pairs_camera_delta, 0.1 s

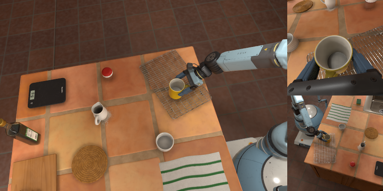R 181 -45 1110, -71 49 51, -27 -86 44, 79. Camera 1090, -6 -44 -89

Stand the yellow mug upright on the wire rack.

position x=+5 y=-4 z=+4 rotation rx=+0.0 ry=+0.1 rz=+0.0 grip=-10
